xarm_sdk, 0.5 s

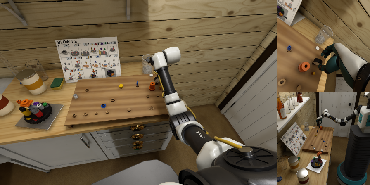R 588 -366 1043, 0 0 -100, 97 -26 0, 31, tips 15 23 125, 24 70 126, 6 70 125, -10 40 66, -22 39 60. Base. Head -21 48. Camera 66 -33 1548, 62 -24 -75, -36 -93 0
arm.set_servo_cartesian([587.7, -366.3, 1042.6, 179.9, -0.1, 75.1])
arm.set_gripper_position(278)
arm.move_thumb(14.9, 23.5, 124.7)
arm.move_index(24.1, 69.7, 125.5)
arm.move_middle(6.1, 69.9, 125.2)
arm.move_ring(-9.8, 40.3, 65.6)
arm.move_little(-21.6, 39.0, 59.5)
base.move(0.0, 0.0, 0.0)
head.move(-21.0, 48.1)

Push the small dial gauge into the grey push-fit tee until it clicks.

arm.set_servo_cartesian([587.9, -366.1, 1037.1, 180.0, -0.1, 76.1])
arm.set_gripper_position(277)
arm.move_thumb(14.9, 23.6, 124.7)
arm.move_index(24.0, 69.7, 125.5)
arm.move_middle(6.1, 70.0, 125.1)
arm.move_ring(-9.8, 40.3, 65.3)
arm.move_little(-21.2, 39.1, 59.2)
base.move(-0.1, -0.1, 0.0)
